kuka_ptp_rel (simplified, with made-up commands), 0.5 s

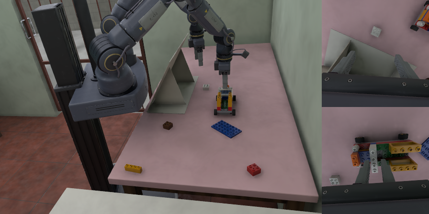R joints -21 62 -12 83 -13 41 44, 529 -62 851, 0 0 -100, -32 -95 0, 23. L joints -16 43 -9 105 -23 38 28, 453 135 911, 0 0 -100, -1 -100 0, 86. Torso joints 574. Base. Camera 213 -1149 1417, 1 87 -50, 99 -9 -14

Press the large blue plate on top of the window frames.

R: PTP_REL {A1 11.87, A2 -8.04, A3 0.80, A4 6.98, A5 -4.64, A6 -2.52, A7 -17.36}
R: GRIP(53.5)
L: PTP_REL {A1 -8.26, A2 9.21, A3 6.16, A4 -8.91, A5 -1.64, A6 4.04, A7 -3.65}
